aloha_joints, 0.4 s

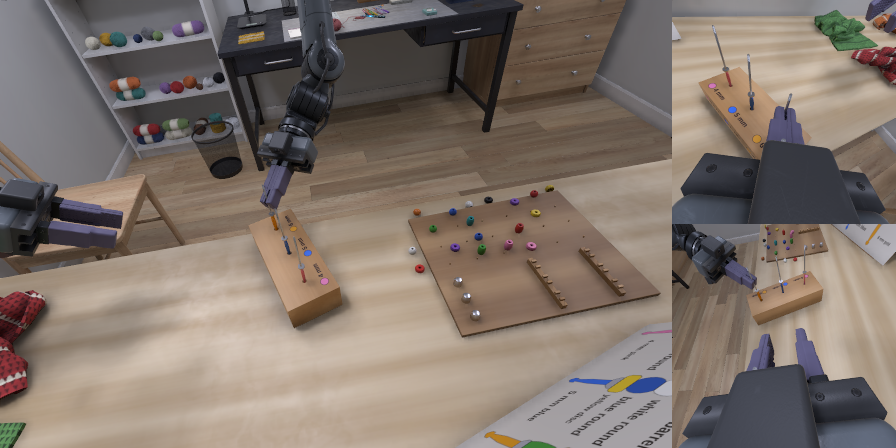R joints 2 68 -65 99 -20 28 10, 210 -225 191, 6 85 -52, 100 -7 0, 30. L joints -47 -7 -5 84 -32 14 -37, 152 3 118, 70 -57 -43, -63 -78 0, 2. Torso joints 786. Base. Camera 648 17 512, -70 14 -70, 29 95 -10
[-0.812, -0.126, -0.087, 1.458, -0.567, 0.239, -0.652, 0.02, 0.037, 1.190, -1.134, 1.730, -0.345, 0.485, 0.168, 0.32, 0.786, 0.000, 0.000, 0.000]

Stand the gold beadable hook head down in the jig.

[-0.815, -0.125, -0.086, 1.461, -0.568, 0.239, -0.652, 0.25, 0.037, 1.190, -1.134, 1.731, -0.345, 0.485, 0.168, 0.32, 0.786, 0.000, 0.000, 0.000]
